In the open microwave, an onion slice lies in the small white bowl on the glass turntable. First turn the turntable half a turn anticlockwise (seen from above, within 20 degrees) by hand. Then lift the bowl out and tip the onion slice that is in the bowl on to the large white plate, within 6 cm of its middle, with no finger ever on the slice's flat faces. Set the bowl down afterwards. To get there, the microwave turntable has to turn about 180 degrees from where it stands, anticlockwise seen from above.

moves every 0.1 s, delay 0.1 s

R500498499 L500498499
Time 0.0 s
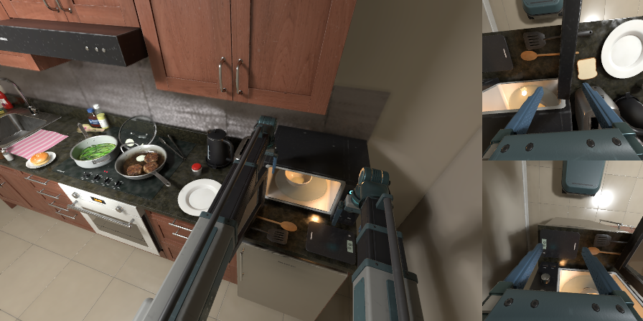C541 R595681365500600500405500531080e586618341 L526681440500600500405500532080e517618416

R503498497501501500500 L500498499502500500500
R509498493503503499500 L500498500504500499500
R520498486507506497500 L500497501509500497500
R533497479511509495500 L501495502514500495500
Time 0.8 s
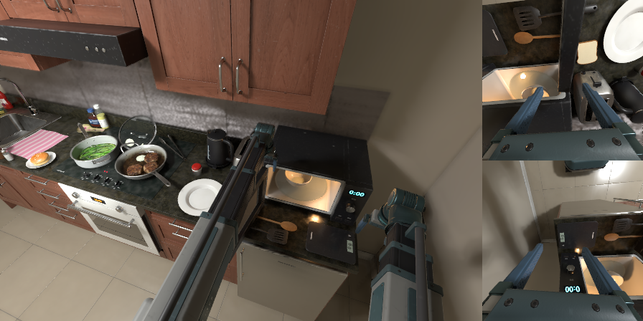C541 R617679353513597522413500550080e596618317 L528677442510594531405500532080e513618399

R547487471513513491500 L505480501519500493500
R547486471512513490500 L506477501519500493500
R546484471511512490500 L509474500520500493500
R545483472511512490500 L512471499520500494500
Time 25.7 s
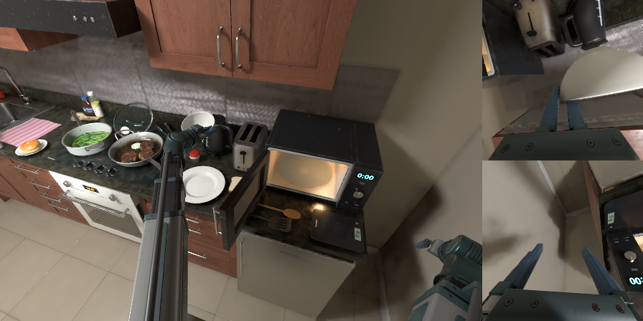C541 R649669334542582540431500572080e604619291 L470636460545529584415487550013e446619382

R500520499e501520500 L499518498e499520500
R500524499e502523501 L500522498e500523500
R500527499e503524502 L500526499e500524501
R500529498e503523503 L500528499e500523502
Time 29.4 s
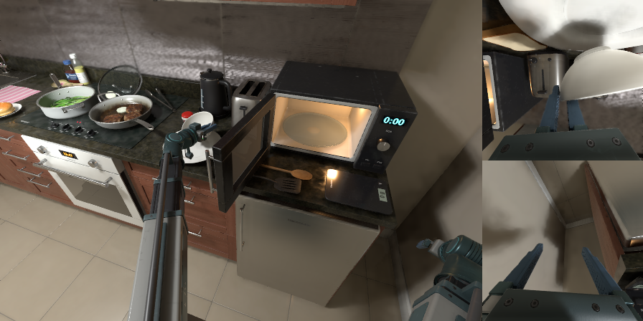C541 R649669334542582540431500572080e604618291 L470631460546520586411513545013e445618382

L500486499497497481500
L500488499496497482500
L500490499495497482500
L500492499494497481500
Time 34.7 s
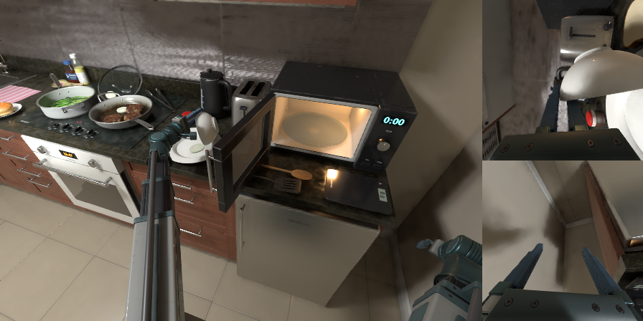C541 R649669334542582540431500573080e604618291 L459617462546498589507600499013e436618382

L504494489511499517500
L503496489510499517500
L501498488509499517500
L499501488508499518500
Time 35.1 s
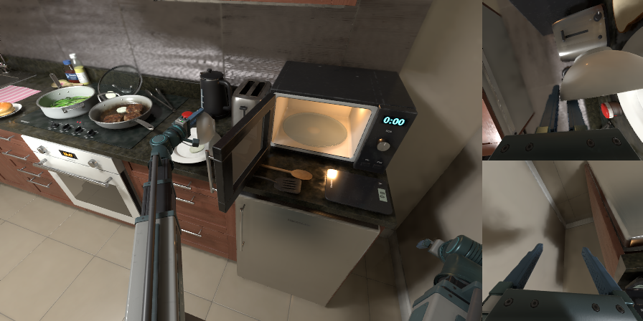C541 R649669334542582540431500572080e604618291 L460616458545496589483598513013e438618378

L498503488507498519500
L498505488506499519500
L497505487506499519500
L495506487506499519500
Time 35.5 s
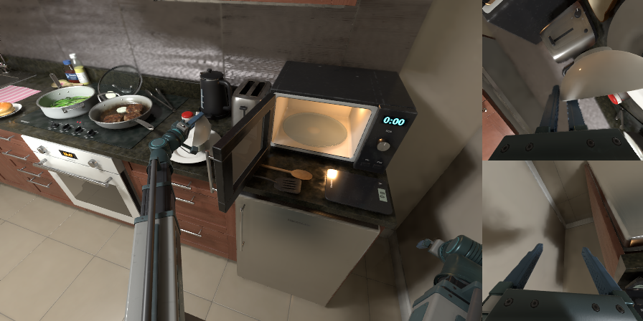C541 R649669334542582540431500572080e604618291 L460618454544499590457587522013e438618373

L494507487505500519500
L492508486505500519500
L491507486505500520500
L490506485506500520500
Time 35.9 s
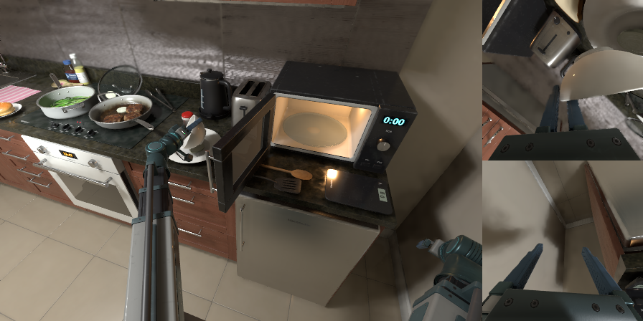C541 R649669334542582540431500572080e604618291 L457621449543505590434570527013e436618367

L489506485505501519500
L487506485505501519500
L486507484505502520500
L485508484505502520500
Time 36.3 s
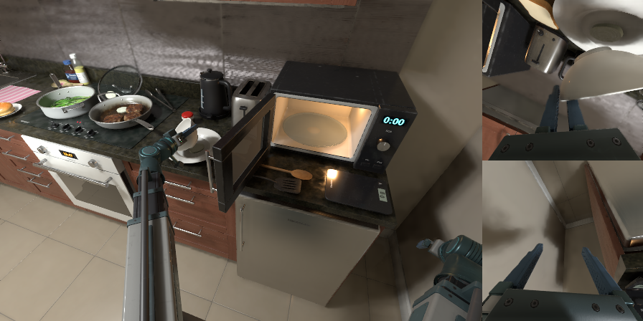C541 R649669334542582540431500572080e605618291 L452625443542511590418547533013e433618362

L483508484504502520500
L482509484504502520500
L482509483504502520500
L482509483504503520500
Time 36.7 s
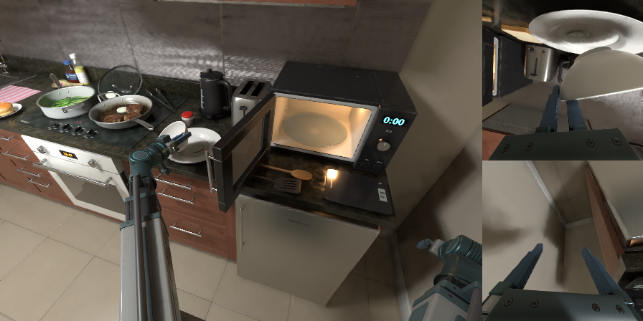C541 R649669334542582540431500572080e605618291 L445629437541517590409520537013e428618356

L482510483503503520500
L480511483503503519500
L471512486500503516500
L460514490497503513500
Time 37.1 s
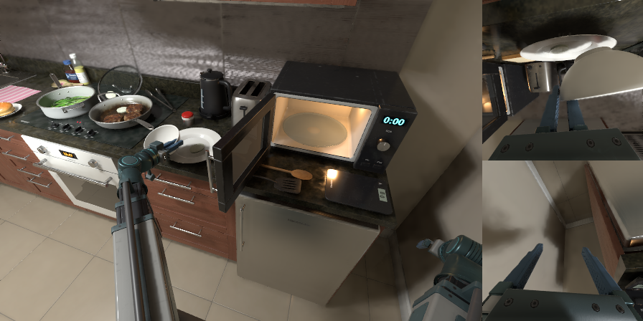C541 R649669334542582540431500572080e605618291 L438633431539524589409497541013e424618352

L451515498495501508500
L448513506495500505500
L453511512495500503500
L461511514495500503500
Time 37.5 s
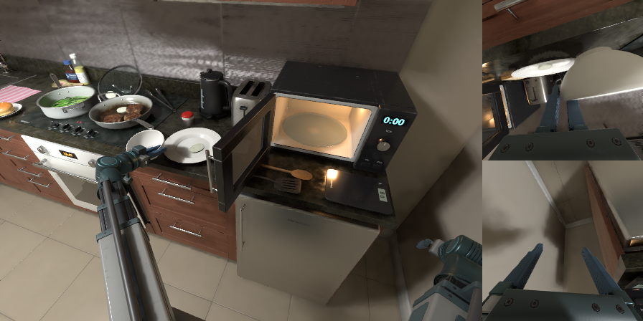C541 R649669334542582540431500572080e605618291 L417640430538535586411488544013e405618357

L469511517495500503500
L474510518495500503500
L481507515497499503500
L489504509498499502500
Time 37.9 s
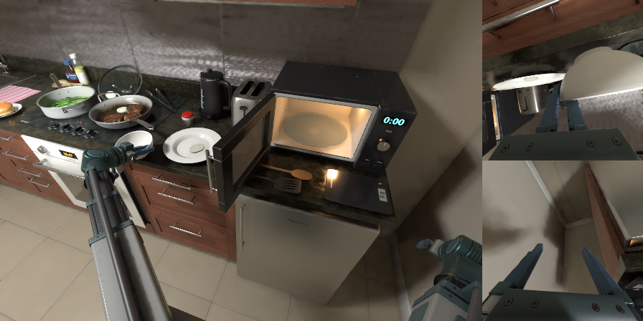C541 R649669334542582540431500572080e605618291 L404645438537543582411489545013e395618366

L496501504
hold
L500498499501500501500
hold
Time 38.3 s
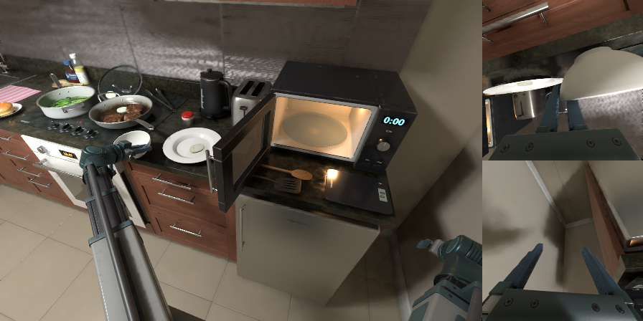C541 R649669334542582540431500572080e605618291 L403646440536545582411488545013e394618368

hold
L501498501501500502500
L501499504
L502500509500500502500
L503502514498500501500
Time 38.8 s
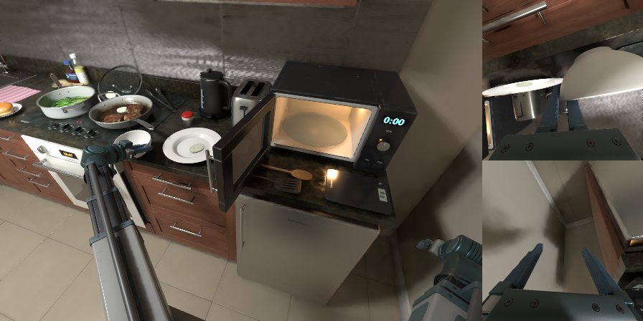C541 R649669334542582540431500572080e605618291 L403647442535545582412487545013e395618370

L504504515498500502500
L504504514498500502500
L504503511498500502500
L504503509498500502500
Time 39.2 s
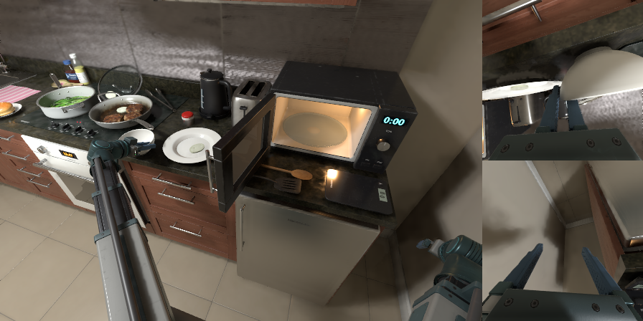C541 R649669334542582540431500572080e605618291 L405649448534549580412488545013e396618376

L503502505
L501501503499500500527
hold
hold
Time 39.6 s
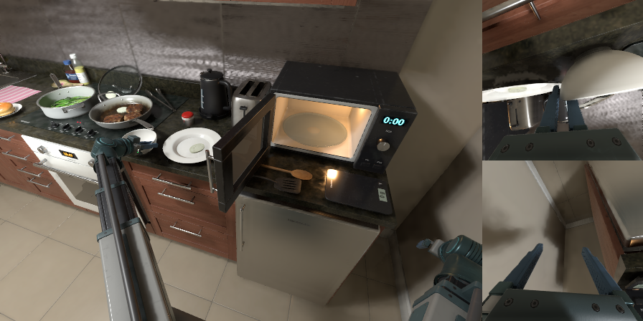C541 R649669334542582540431500573080e604618292 L405650450534551579412488546013e396618379

hold
hold
hold
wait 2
L500496498502500500500
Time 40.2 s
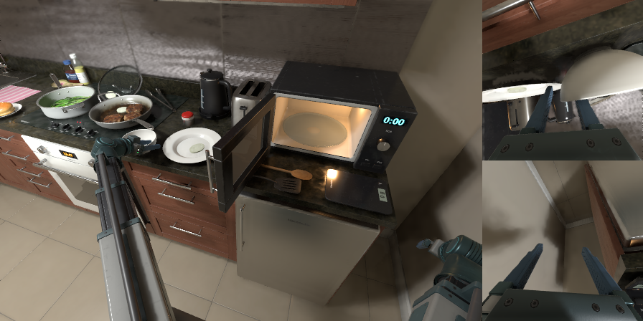C541 R649669334542582540431500573080e605618291 L405650450534551579412488546040e396618379

L499492496503500499500
L497486492506500497500
L495480488509500496500
L493475482511500496500
